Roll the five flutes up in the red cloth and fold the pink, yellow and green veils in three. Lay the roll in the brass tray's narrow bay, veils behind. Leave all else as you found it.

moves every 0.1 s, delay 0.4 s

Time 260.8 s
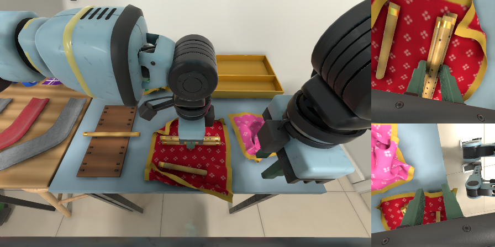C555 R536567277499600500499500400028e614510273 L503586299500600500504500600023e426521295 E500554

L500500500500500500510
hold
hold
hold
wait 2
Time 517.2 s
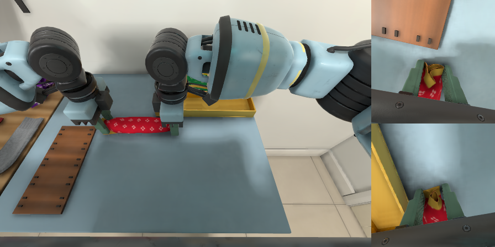C555 R492588312500600500499500400026e568534296 L444589313500600500501500600028e378538273 E500554

hold
L500500500500500500503
hold
hold
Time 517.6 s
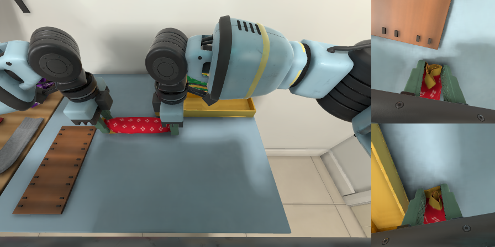C555 R492588312500600500499500400026e568534296 L444589313500600500501500600028e378538273 E500554

L500500500500500500497
hold
hold
hold
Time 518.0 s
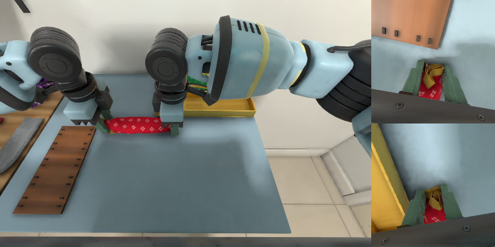C555 R492588312500600500499500400026e568534296 L444589313500600500501500600031e378538273 E500554

hold
hold
L500500500500500500503
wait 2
L500500500500500500497
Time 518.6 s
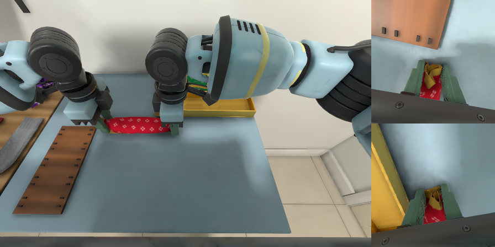C555 R492588312500600500499500400026e568534296 L444589313500600500501500600028e378538273 E500554

hold
hold
hold
hold
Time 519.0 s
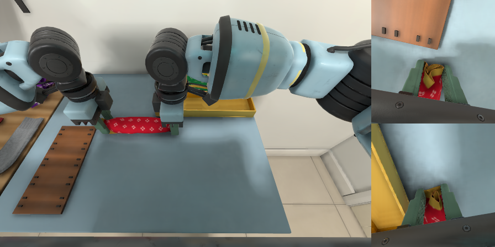C555 R492588312500600500499500400026e568534296 L444589313500600500501500600031e378538273 E500554

hold
hold
L500500500500500500503
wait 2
L500500500500500500497
hold
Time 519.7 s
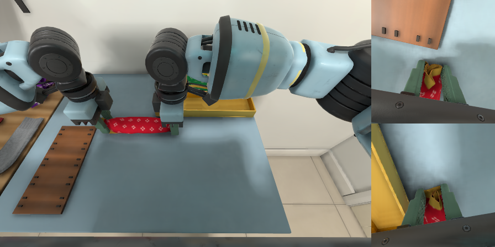C555 R492588312500600500499500400026e568534296 L444589313500600500501500600028e378538273 E500554

hold
hold
hold
hold
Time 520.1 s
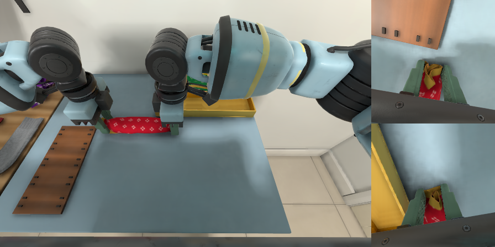C555 R492588312500600500499500400026e568534296 L444589313500600500501500600028e378538273 E500554

L500500500500500500503
hold
L500500500500500500497
hold
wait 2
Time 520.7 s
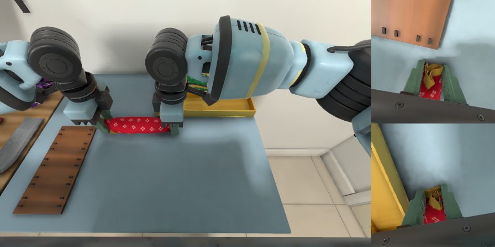C555 R492588312500600500499500400026e568534296 L444589313500600500501500600031e378538273 E500554

hold
hold
L500500500500500500503
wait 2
L500500500500500500497
hold
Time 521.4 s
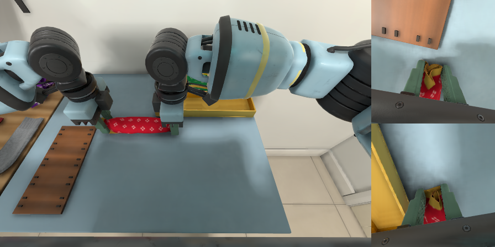C555 R492588312500600500499500400026e568534296 L444589313500600500501500600028e378538273 E500554

hold
hold
hold
L500500499
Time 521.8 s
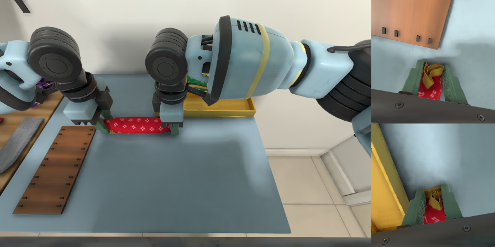C555 R492588312500600500499500400026e568534296 L444589313500600500501500600031e378538273 E500554

R500500500499500500491 L501500499500500500490
R500501500 L501500499
L500500498
hold
L500501499
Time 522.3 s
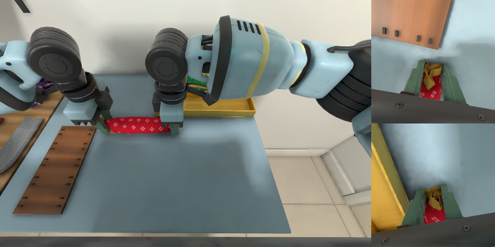C555 R492588312500600500499500400026e568534296 L444589313500600500501500600022e378538273 E500554

hold
L500500499
hold
hold
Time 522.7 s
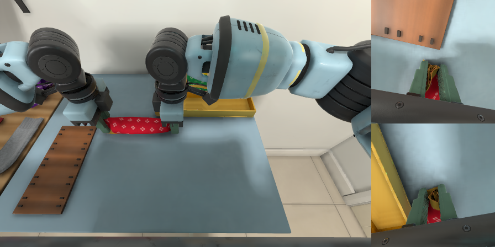C555 R492588312500600499499499400017e568534296 L444589312500600500501500600018e378538273 E500554

hold
R500501500500500500491 L500500500500500500491
R500501500500500500491 L500500500500500500491
R500501500500500500495 L500500500500500500494
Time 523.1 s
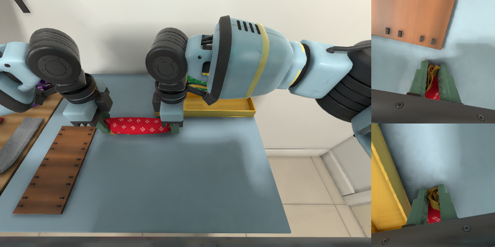C555 R492588312500600500499500400018e568534296 L444589312500600500501500600018e378539273 E500554

L500500500500500500495
hold
hold
hold
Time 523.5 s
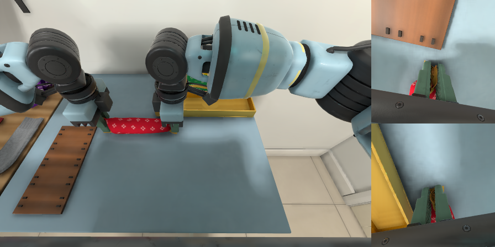C555 R492588312500600500499500400004e568534296 L444589312500600500501500600010e378539273 E500554

R500501500500500500490
L500501500500500500490
hold
hold
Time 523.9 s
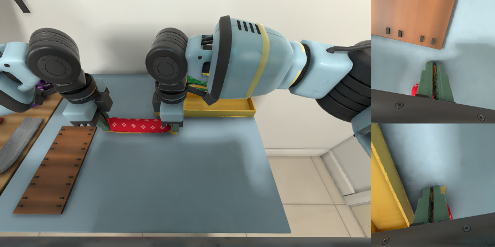C555 R492588312500600500499500400004e568534296 L444589312500600500501500600004e378539273 E500554

L500500500
hold
hold
R500500500 L500499500
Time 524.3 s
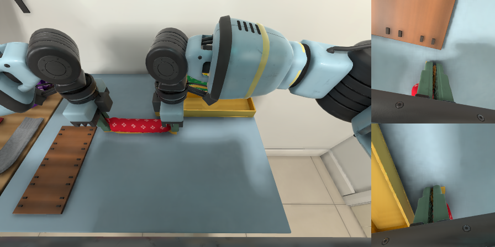C555 R492588312500600500499500400003e568534296 L444589312500600500501500600004e378539273 E500554

R500499500 L500498500
R500497500 L500497500501500499500
R500495500 L500495500
R500494500 L500494500
R500494500 L500494500
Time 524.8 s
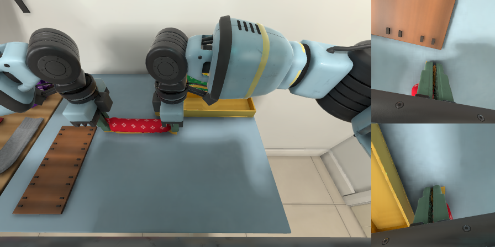C555 R492587312500600500499500400003e568534296 L444589312500600500501500600004e378538273 E500554

R500493500 L501493500
R500492501 L501492500
R501490501 L501490500
R502488501 L502488501
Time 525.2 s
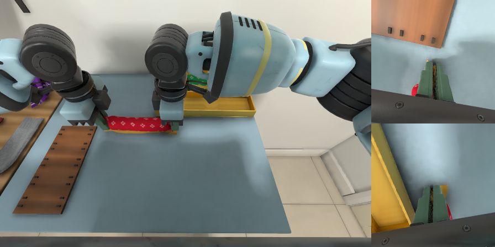C555 R492586312500600500499500400003e568533296 L444587312501600501501499600004e377538273 E500554

R503486501 L503486501
R504485501 L503485501
R503486501 L503486501
R503487502 L503487501
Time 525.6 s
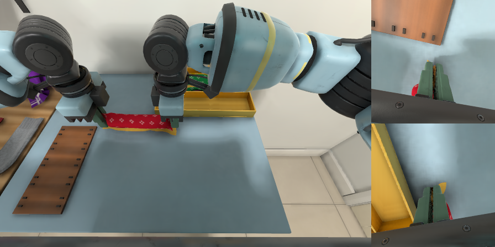C555 R492582312500600500499500400003e568532295 L444584312501600500501500600004e378536273 E500554

R503489502 L503489500e502491502
R503491501 L503491500
R501495500 L502495500
R500498500
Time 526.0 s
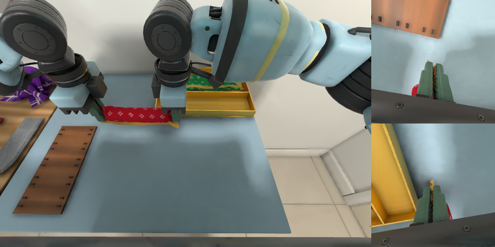C555 R493576312500600500499500400003e569529295 L446578312501600501501499600004e379534274 E500554

hold
hold
hold
hold
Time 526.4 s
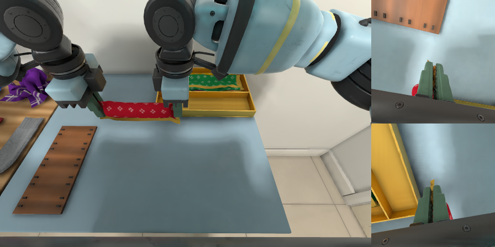C555 R494572313500600500499500400003e570527295 L447574312501600500501500600004e380531275 E500554

hold
hold
hold
hold
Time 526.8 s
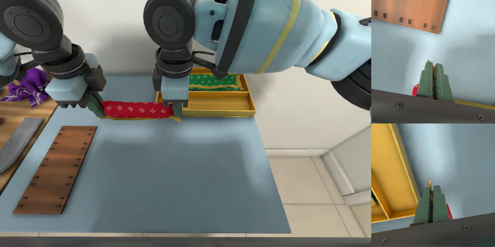C555 R494572313500600500499500400003e570527295 L447574312501600500501500600004e380531275 E500554

hold
hold
hold
hold
hold
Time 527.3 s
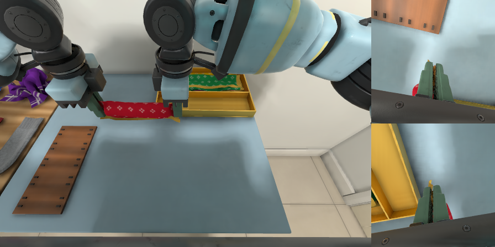C555 R494572313500600500499500400003e570527295 L447574312501600500501500600004e380531275 E500554

hold
hold
hold
hold
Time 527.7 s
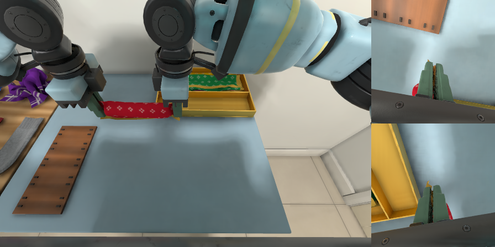C555 R494572313500600500499500400003e570527295 L447574312501600500501500600004e380531275 E500554

hold
hold
hold
hold
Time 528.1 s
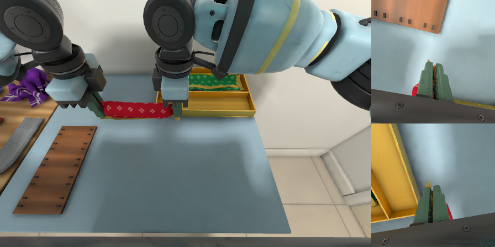C555 R494572313500600500499500400003e570527295 L447574312501600500501500600004e380531275 E500554

hold
hold
hold
hold
hold
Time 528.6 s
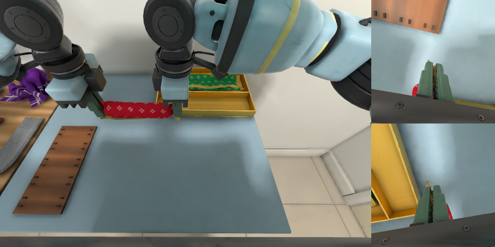C555 R494572313500600500499500400003e570527295 L447574312501600500501500600004e380531275 E500554

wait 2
R507499502 L506499502
R514499504e513495498 L513499505
R519498506e516497498 L519498507
R522498507e520500497 L522498507499500501500
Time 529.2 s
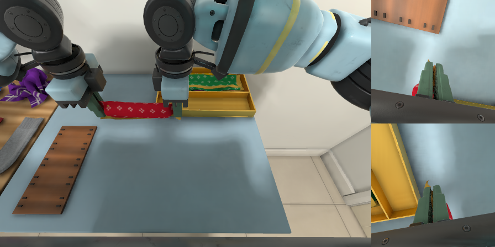C555 R494572313500600500499500400003e570527295 L447574312501600500501500600004e380531275 E500554

R524498507e519500497 L524499508
R525497508 L526498509
R524499508 L525499508
R523500508 L523499508
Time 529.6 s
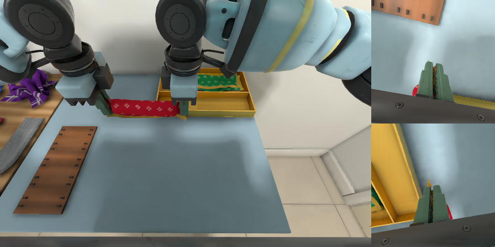C555 R499572315500600500499500400003e574526295 L452573314501600500501500600004e384531279 E500554

R522500508501500499500 L522500508
R522500508 L522500508
R522500508 L523500508
R522500508 L523500509
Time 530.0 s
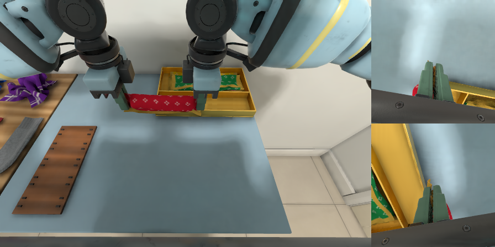C555 R510571318500600499499499400003e583526293 L462573317499600499501501600004e394530285 E500554

R522500509 L522500509
R521501509e516498493 L522500509
R521501508 L521500509500500499500
R520500508 L520500508
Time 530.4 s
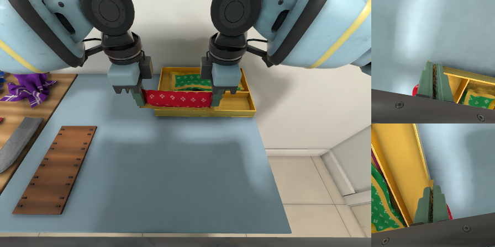C555 R520571321500600500499500400003e591527291 L472573321499600499501501600004e403530290 E500554

R519501509 L520501508
R518503509 L519503509e520497505
R516508508 L517508509
R513512508 L514512508
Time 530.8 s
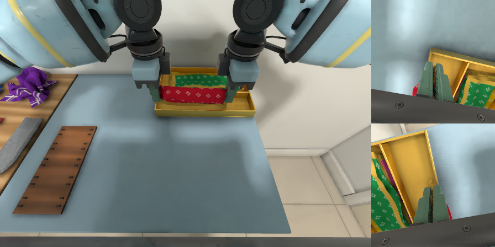C555 R530571325500600500499500400003e598527287 L482573325500600499501501600004e414530294 E500554

R508509505 L508510505
R503503502
hold
hold
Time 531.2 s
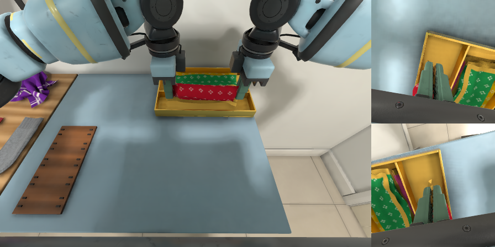C555 R537573329500600500499500400003e601528286 L489574329500600499501501600004e421530295 E500554

hold
R499504500 L500503500
R497507499500501501500 L499507500
R497510499 L499510500
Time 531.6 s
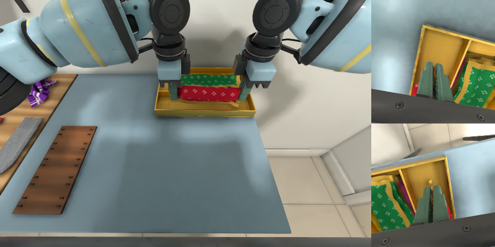C555 R539575330500600500499500400003e603530285 L492577330500600500501500600004e423531296 E500554

R497511500 L499511500
R498511501 L499511500
R499510502 L500510501
R499509503 L500509503
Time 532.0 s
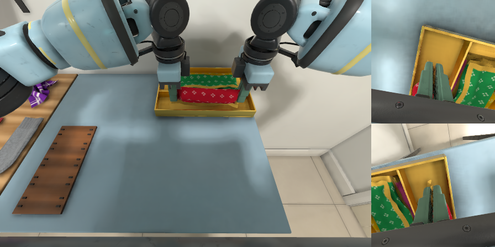C555 R539577330500600500498500400003e603530285 L491579330500600500501500600004e423532296 E500554

R499509504 L500509505
R499509506 L500509506
R499508506 L500508506
R499505504 L500505504
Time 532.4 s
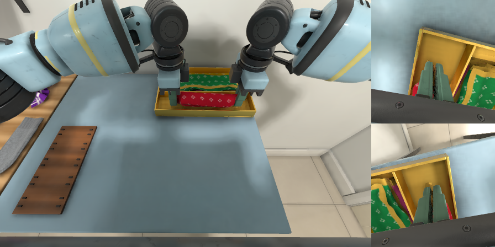C555 R538582330500600500498500400003e602533285 L491583330500600500501500600004e422534296 E500554

R500503502 L501503502
hold
hold
hold
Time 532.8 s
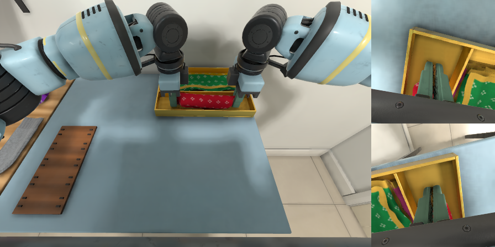C555 R538586333500600500498500400003e601535286 L491587333500600500501500600004e423536296 E500554

hold
L500501500
L500501500500499500500
R500501500499499500500
L500500499
R500501500500500500513 L500500499501500500512
hold
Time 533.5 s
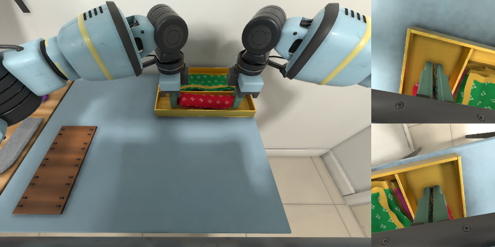C555 R538586333500600500498500400003e601535286 L491588333500600500501500600004e423537296 E500554

hold
hold
hold
hold
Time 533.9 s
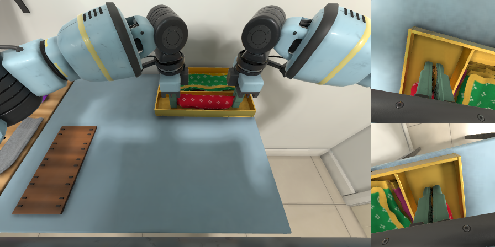C555 R538586333500600500499500400008e601535286 L491588333500600500500500600012e423537296 E500554

hold
hold
hold
hold
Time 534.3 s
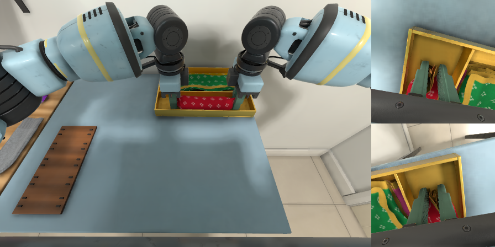C555 R538586333500600500499500400016e601535286 L491588333500600501500499600016e423537296 E500554

hold
hold
hold
hold
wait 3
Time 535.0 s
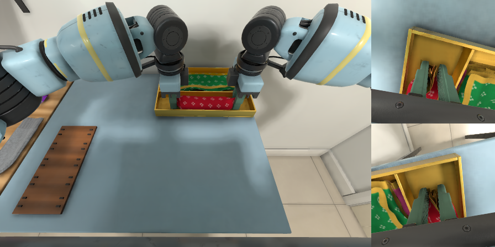C555 R538586333500600500499500400016e601535286 L491588333500600501500499600016e423537296 E500554

hold
hold
hold
hold
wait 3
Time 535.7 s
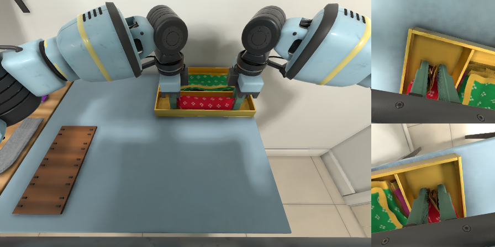C555 R538586333500600500499500400016e601535286 L491588333500600501500499600016e423537296 E500554

hold
hold
hold
hold
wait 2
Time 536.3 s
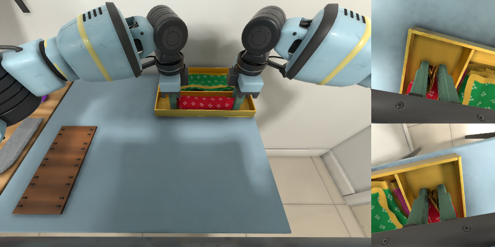C555 R538586333500600500499500400016e601535286 L491588333500600501500499600016e423537296 E500554

hold
hold
hold
hold
hold
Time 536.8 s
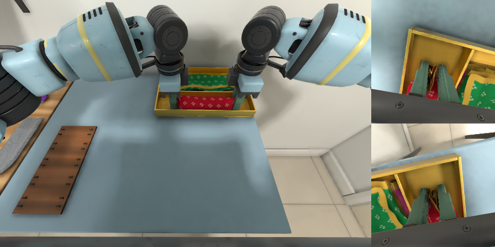C555 R538586333500600500499500400016e601535286 L491588333500600501500499600016e423537296 E500554

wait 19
R500499499 L500499499
Re500496500
R500499500500500500512 L499499500500500500512
R501499500
R501499499 L499499500
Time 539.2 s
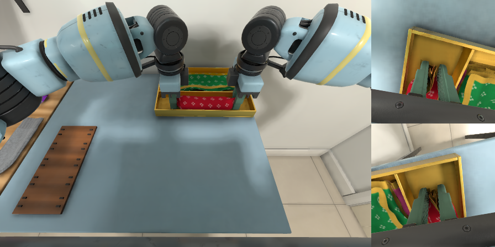C555 R538586333500600500499500400016e601535286 L491588333500600501500499600016e423537296 E500554

R502497500 L498496500
R503494500 L496494500
R505492500 L495492500
R505491500 L495491499
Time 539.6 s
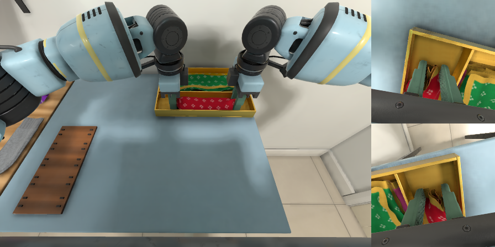C555 R538586333500600500499500400028e601534286 L490588332500600501500499600028e422537296 E500554

R505490500 L496489499
R504488500 L496487500e498490500
R504484500 L496484500
R504481500 L496482500
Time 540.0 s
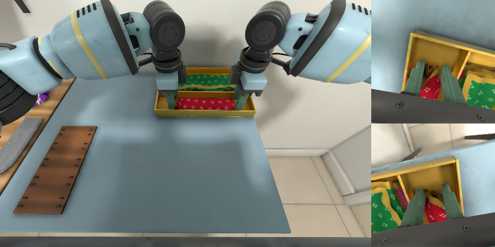C555 R540584333500600500499500400028e602534286 L489585332500600501500499600028e421536296 E500554

R504482500 L497482500
R503485500 L497485500
R502492500 L498491500
R500497500
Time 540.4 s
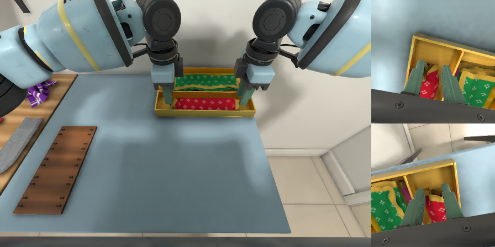C555 R541578333500600500499500400028e603531285 L487580332500600501500499600028e420532295 E500554

hold
hold
R509497498501500500514 L492497498500501500514
R518494497501500499528 L482494496501501500528
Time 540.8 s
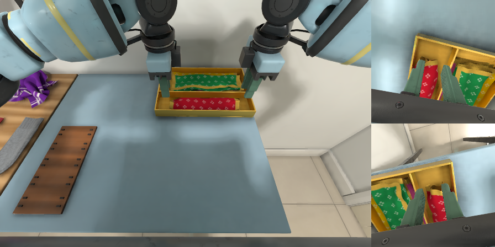C555 R543572333500600500499500400028e604529285 L486573332500600501500499600028e419529295 E500554

R524492495502500499500e518493488 L476491496
R526491495502500500528 L474491495501500500521
R525492495502500500500 L475492495501500500500
R520493496 L479494496
R512496498 L488496498
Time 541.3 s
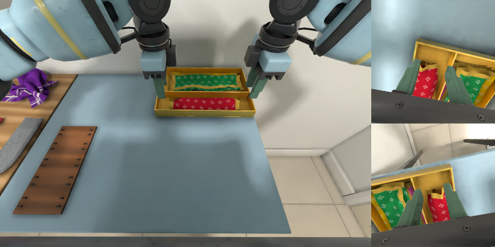C555 R546571332500600501499501400042e606528283 L482572332500600501501499600049e415529294 E500554

hold
hold
hold
R501497492501500500500 L496497493502501500500
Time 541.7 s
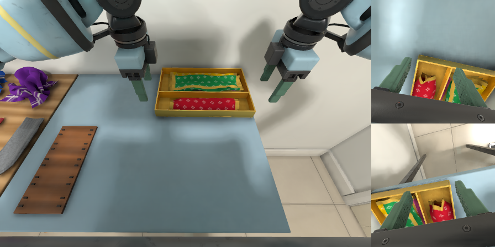C555 R557567330500600503499503400070e615527277 L471569330500600503501497600070e405528291 E500554

R503494484503500500512 L491494485503501500512e484495493
R504491479504500500500 L488491478504500500500e479493490
R504490476504500500500 L486490475504499501500e477495488
R504489473504500500500 L485489473504500500500e478494487
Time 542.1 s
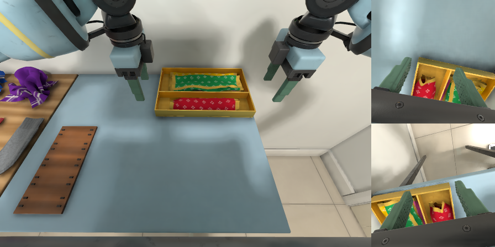C555 R558567329500600503499503400070e615527277 L471569329500600503501497600070e405528291 E500554

R504489472504500500500 L485489472505500500500
R505490473504500500500 L485489472505500500500
R505491474504500500518 L485490473504500500518
R504492478503500500500e512495485 L487492477503500501500
